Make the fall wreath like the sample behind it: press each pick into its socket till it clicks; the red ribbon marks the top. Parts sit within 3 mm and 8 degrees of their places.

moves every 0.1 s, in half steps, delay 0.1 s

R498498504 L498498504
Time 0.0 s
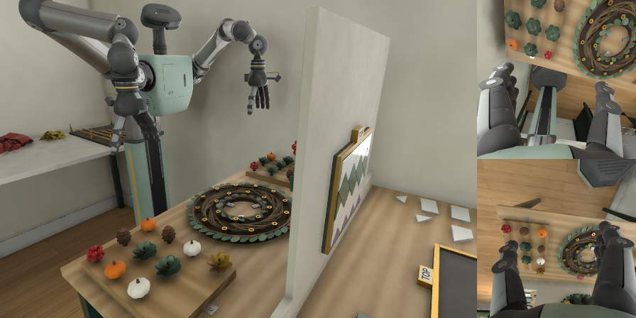C520 R423556441500600501540499592126t500425645i523574647m500574647r477574647e356465469 L520543521500600500460500408126t500576645i523426647m500426647r477426647e488464592

R500492504 L498494504
R500480502e504482496 L500480504e499486494
R498462502e504464496 L500464504e500466496
R498450504e504454498 L498450504e496456496
R497444506e504454502 L497446506e493458493
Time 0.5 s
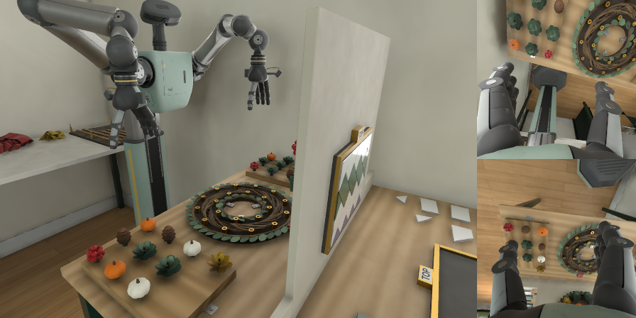C520 R423550440500600501540499592126t500425645i523574647m500574647r477574647e356461469 L520537521500600500460501408126t500576645i523426647m500426647r477426647e488460592

R500448504e504456500 L498448504e493460493
R500458502e504460496 L498458504e497462494
R500462502e505462494 L500462502e499464494
R498468504e505464492 L500470502e505468494
R498482504e503478494 L498484504
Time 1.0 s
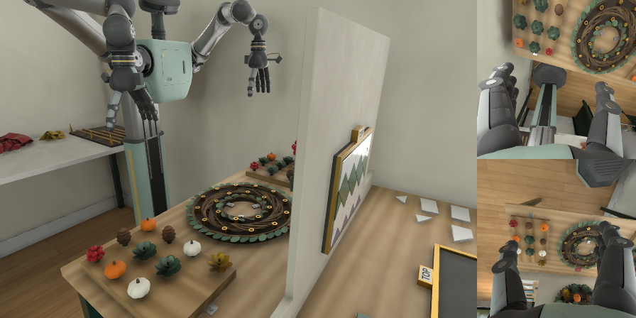C520 R423538441500600501540499592126t500425645i523574647m500574647r477574647e356449469 L520525521501600500460501408126t500576645i523426647m500426647r477426647e487448591

hold
hold
L500496504
hold
hold
B503496499
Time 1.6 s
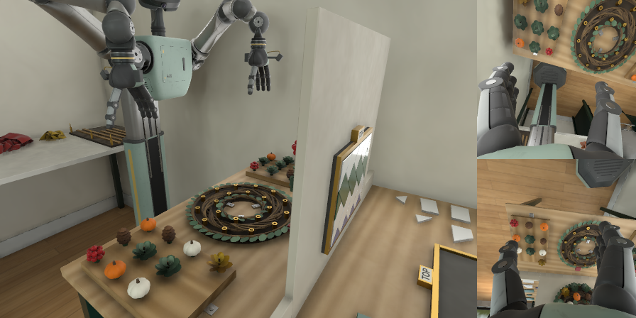C520 R423537441500600501540499592126t500425645i523574647m500574647r477574647e356446469 L520524521500600500460501408126t500576645i523426647m500426647r477426647e488446592

B508487497
B514477494
B519468491
B524460489
B528454488
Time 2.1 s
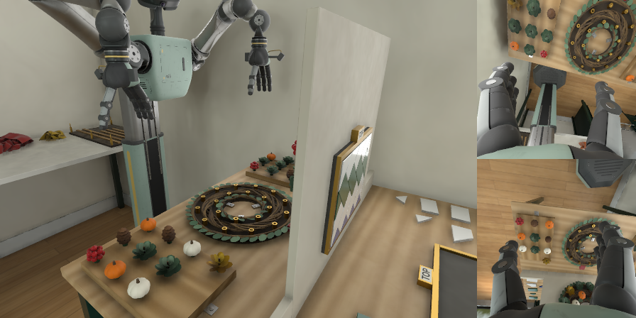C520 R422537431500600500542500591126t500425645i523574647m500574647r477574647e355446459 L520524510500600500458500409126t500576645i523426647m500426647r477426647e489446579

B531449486
R498498504 B532447485
B534445485
B534445486
B532446486
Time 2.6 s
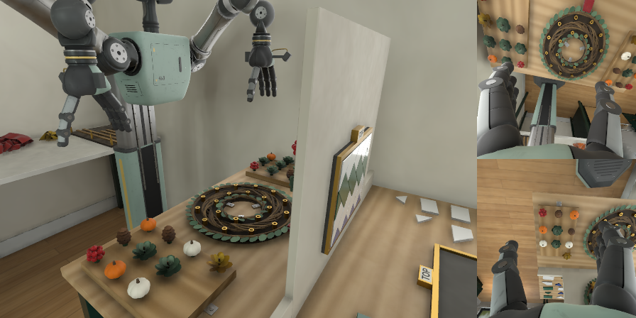C520 R417537397500600501546499589126t500425645i523574647m500574647r477574647e351446429 L519524470500600501454501411126t500576645i523426647m500426647r477426647e492446543

B529452487
B526456488
B522464490
B517472492
B511482495
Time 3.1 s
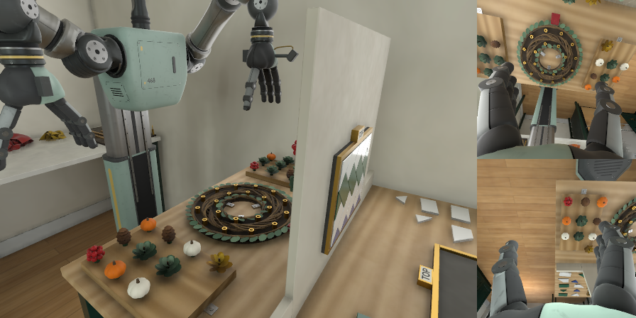C520 R410538366500600501551499586126t500425645i523574647m500574647r477574647e347446402 L516524434500600501450501414126t500576645i523426647m500426647r477426647e493445509

B505492498
hold
hold
hold
hold
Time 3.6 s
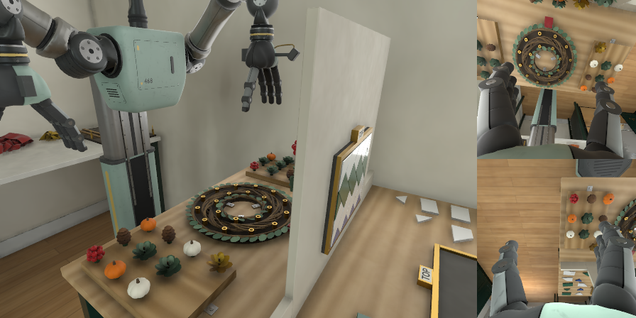C520 R409537362500600501551500586126t500425645i523574647m500574647r477574647e346446397 L516524429500600500449500414126t500576645i523426647m500426647r477426647e493445503

hold
hold
hold
hold
hold
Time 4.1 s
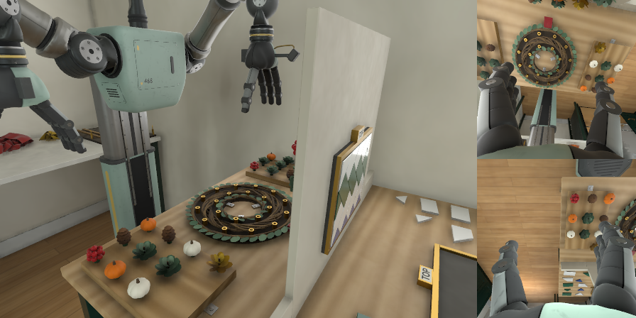C520 R409537360500600501551499586126t500425645i523574647m500574647r477574647e346446397 L516524428501600501449501414126t500576645i523426647m500426647r477426647e493446502

hold
R498500502
R496502500
R492504499500500498500
R490506501
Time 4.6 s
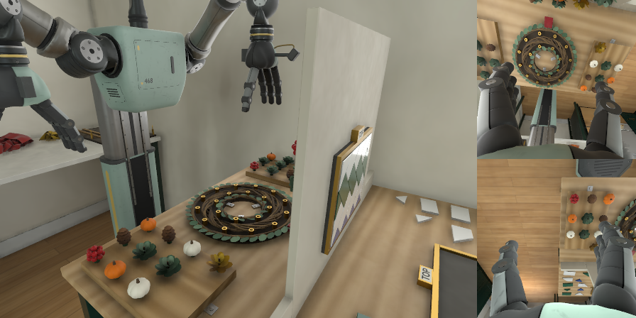C520 R409537361500600501551499586126t500425645i523574647m500574647r477574647e346446397 L516524428501600500449501414126t500576645i523426647m500426647r477426647e493446502

R486510502500498496500e487520495
R482514500502498496500e481526494
R480520500503498494500e481528494
R480526500503498494500e479532494
R482530502503496494500e477538493
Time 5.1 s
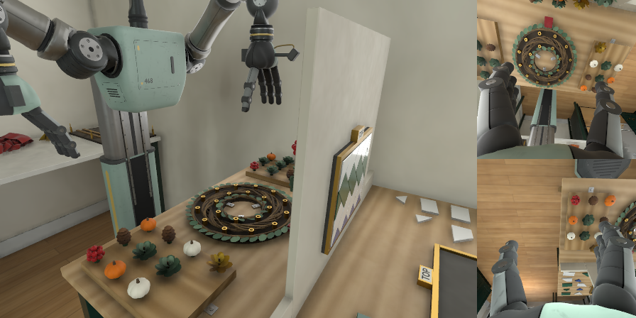C520 R405541360504600503550496586126t500425645i523574647m500574647r477574647e341451397 L516524429500600500449501414126t500576645i523426647m500426647r477426647e493446502

R483534504503494494500e477542491
R485540506505492492500e477548489
R489544509505490492500e479552488
R495548511505488492500e483556486
R500552516505486492500e488560485
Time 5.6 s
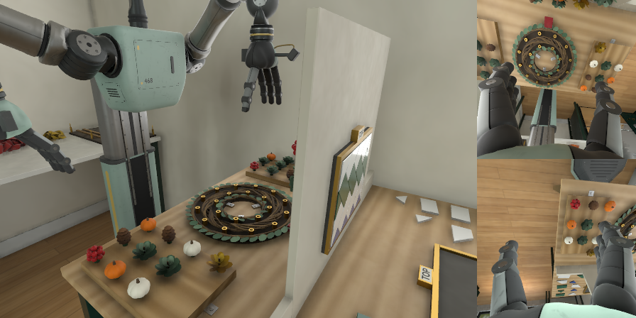C520 R402552360510599507544489589126t500425645i523574647m500574647r477574647e334463395 L516524429500600500449501414126t500576645i523426647m500426647r477426647e493446502

R508552519505484492500e492560483
R516554524505480492500e496562481
R521554524503478494500e504562478
R527552525503476494500e509562477
R531550528503474494500e517556476
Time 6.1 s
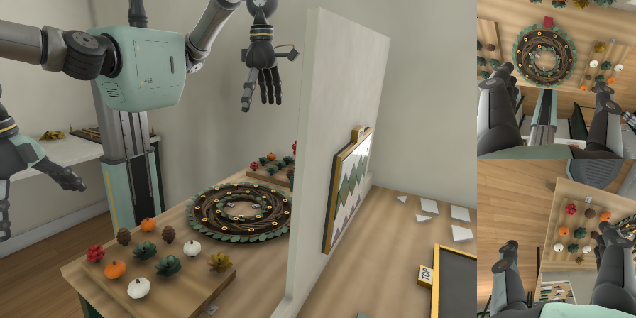C520 R405567365515598514527483595126t500425645i523574647m500574647r477574647e331479391 L516524428500600500449501414126t500576645i523426647m500426647r477426647e493446502

R535544528501472494500e523548476
R539542526498468496500e527544473
R540536524496468496500e535540474
R540532524496468498500e537534472
R540526520494466499500e541526472
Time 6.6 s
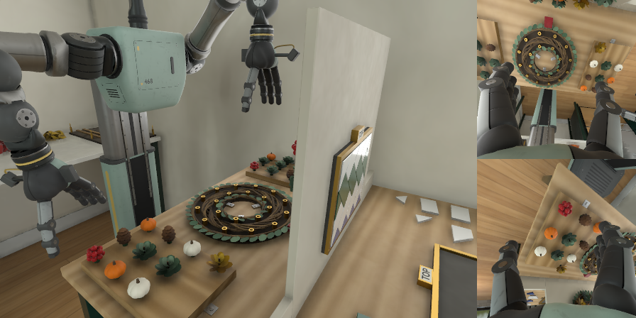C520 R415579371515597518499482598126t500425645i523574647m500574647r477574647e337491385 L516524428501600500449501414126t500576645i523426647m500426647r477426647e493446502

R536522518492466499500
R533516514492468499500
R529510507492468501500e541510478
R526508505490468503500e543508478
R522504502488472503500e540494482 Le497502494
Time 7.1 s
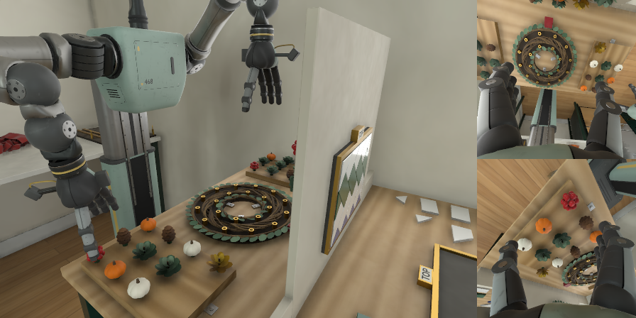C520 R424585375510598516469488594126t500425645i523574647m500574647r477574647e348496379 L516524428501600500449501414126t500576645i523426647m500426647r477426647e493446502

R518502498488474503500e534490484
R517496492485472504500e536484484
R515494490485472504500e540480484 Le497506494
R511494489489478505500e531484489
R507494493491484505500e525490491
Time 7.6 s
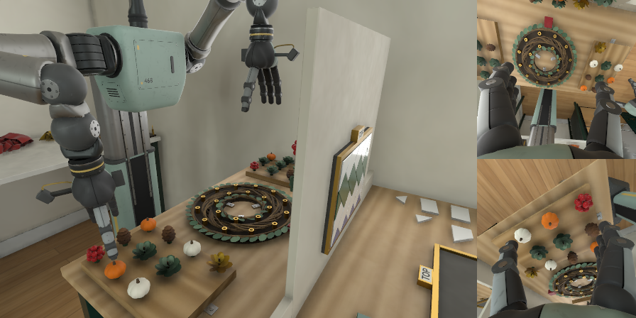C520 R429586373504600507447496585126t500425645i523574647m500574647r477574647e356494375 L516524428501600500449501414126t500576645i523426647m500426647r477426647e493445502

R503496494492486503500e519488496
R503496494494490501500
R502494496496494502500
R500496500498496502500
hold
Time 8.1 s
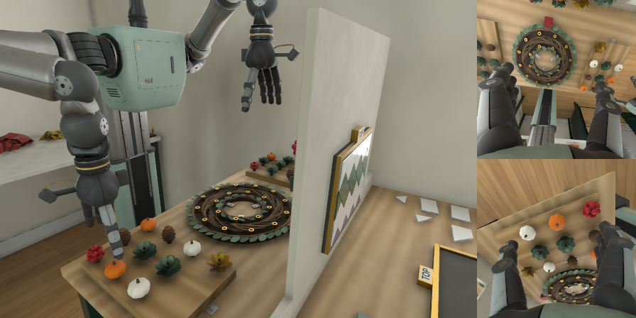C520 R430585370500600501438500578126t500425645i523574647m500574647r477574647e360492374 L516524428501600500449501414126t500576645i523426647m500426647r477426647e493445502

R500498502
R500498502498500500500
hold
hold
Rt500503500i500496500m500496500r500496500 L503506512500492500500t500496500i500504500m500504500r500504500
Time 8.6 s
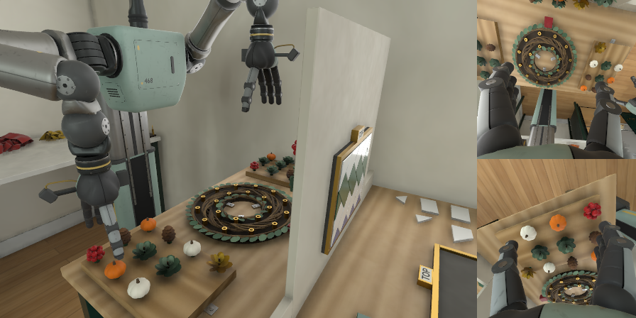C520 R430585370500600500437500577126t500425645i523574647m500574647r477574647e361492374 L516524428500600500449501414126t500576645i523426647m500426647r477426647e493446502

R500500504t500507500i500493500m500493500r500493500 L511518527500478500500t500493500i500507500m500507500r500507500
R500504504t500510500i500490500m500490500r500490500 L522532543500468500500t500490500i500510500m500510500r500510500
R500506504t500510500i500490500m500490500r500490500 L528544557498466500500t500489500i500510500m500510500r500510500e549506546
R500506502t500509500i500490500m500490500r500490500 L529548564498468500500t500491500i500511500m500511500r500511500
R498508502t500507499i500490499m500490499r500490499 L531550568500468500500t500492500i500511500m500511500r500511500
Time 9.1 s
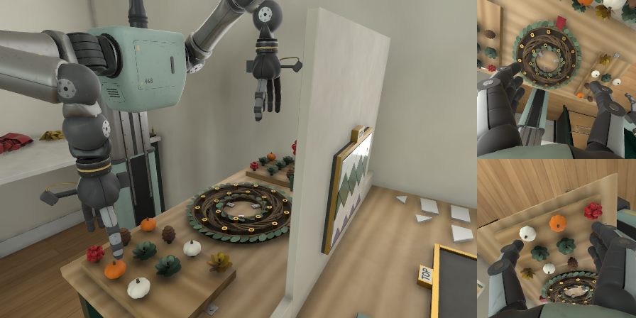C520 R431587370500600500437500577108t500436646i523561647m500561647r477561647e361492374 L521532438501600500470500405108t500564645i523438647m500438647r477438647e502447510

R498508502t500506499i500489499m500489499r500489499 L533554566500466500500t500494500i500511500m500511500r500511500
R498510502t500506500i500489500m500489500r500489500 L535556568500466500500t500494500i500511500m500511500r500511500
R500508502t500507500i500489500m500489500r500489500 L535554568500466500500t500493500i500511500m500511500r500511500
R500508504t500508499i500489500m500489500r500489500 L535554570500466500500t500492499i500511500m500511500r500511500
R498508504t500509500i500490500m500490500r500490500 L535554568500468500500t500491499i500511500m500511500r500511500
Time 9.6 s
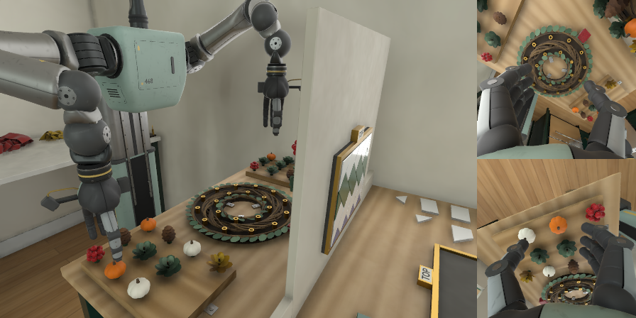C520 R431590370500600500437500577083t500444645i523545646m500545646r477545646e361493374 L530547455501600500502500400082t500555646i523455647m500455647r477455647e517453526

R498508504t500510500i500495500m500495500r500495500 L533554568500468500500t500491500i500510500m500510500r500510500
R500508502t500510500i500496500m500496500r500496500 L533554566500468500500t500490500i500505500m500505500r500505500
R500508502t500510500 L535554568500466500500t500490500i500504500m500504500r500504500
R500508502t500501500 L535554568500466500500t500490500
R500508504t500511499i500492499m500492499r500492499 L533554568500468500500t500500499i500501500m500501500r500501500
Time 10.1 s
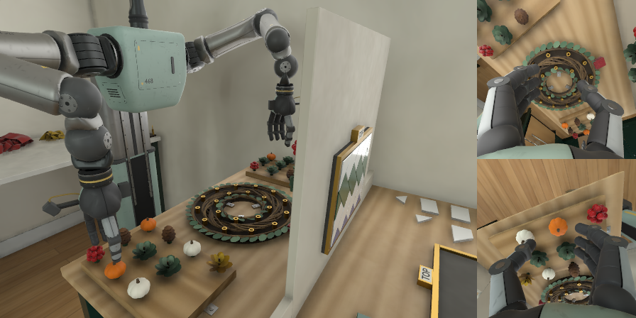C520 R430592370500600500437500578062t500457645i523537646m500537646r477537646e362493373 L539563473500600500532500405059t500542645i523465647m500465647r477465647e526463541

R498508504t500502500i500499500m500499500r500499500 L535556568500468500500t500493499i500505499m500505499r500505499
R500508502e514494500 L535554566498468500500t500498500i500501500m500501500r500501500
R500508502t500501500 L535554566498468500500t500498500
R500508502t500501500 L535556570500466500500t500493499i500502499m500502499r500502499
R498508502 L533556566500466500500t500497500i500499500m500499500r500499500
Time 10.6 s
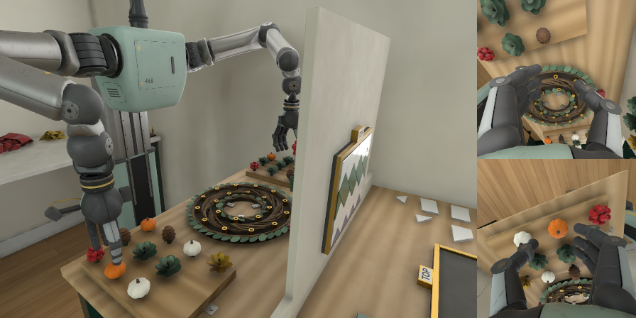C520 R430595370500600500437500577057t500461645i523536646m500536646r477536646e363493373 L549578491500600500560500420052t500538645i523468647m500468647r477468647e531473555

R498504502 L531556562500468500500t500498500
R498504502 L526556555500468500500
L520552540500466500500
L512542523500472498500
L505530511500478498500
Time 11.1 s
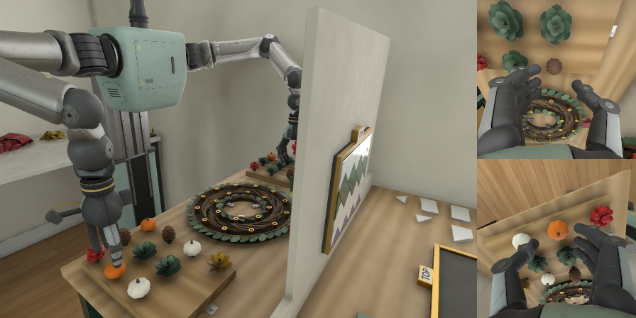C520 R430597370500600500437500577057t500461645i523536646m500536646r477536646e364493373 L556594505500600500582500442050t500535645i523467647m500467647r477467647e533483565

L502518504500486500500
hold
hold
hold
hold
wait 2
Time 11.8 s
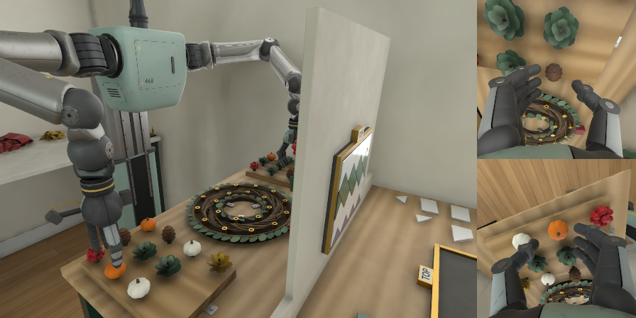C520 R430597370500600500437500577057t500461645i523536646m500536646r477536646e364493373 L557597506500600500586500449050t500535645i523467647m500467647r477467647e534487565

R498498504 L498498504
hold
hold
R500500502
R500518502
R502536502e521512494 L500498502
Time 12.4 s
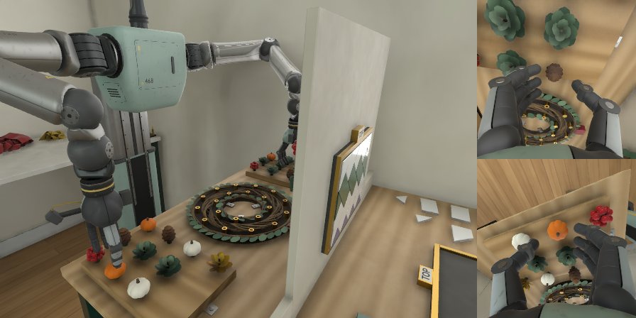C520 R430598370500600500437500577057t500461645i523536646m500536646r477536646e364493373 L556597506500600500586500449050t500535645i523467647m500467647r477467647e534487565

R502542502e521516494
R500538502t500502500i500498500m500498500r500498500 Le500496496
R498526502500500500500t500505500i500495500m500495500r500495500
R498514502t500509500i500492500m500492500r500492500
R498506502t500511500i500489500m500490500r500490500
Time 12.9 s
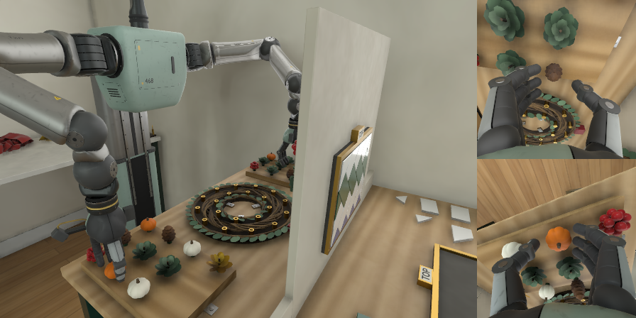C520 R431607370500600500437500577052t500464645i523533646m500533646r477533646e368495372 L557597506500600500586500449050t500535645i523467647m500467647r477467647e533486565

Rt500512500i500488500m500488500r500488500
Rt500503499i500499500m500499500r500499500
Rt500513496i500496499m500493498r500496499
Rt500523491i500492497m500486496r500492497
Rt500528488i500487495m500482494r500487495
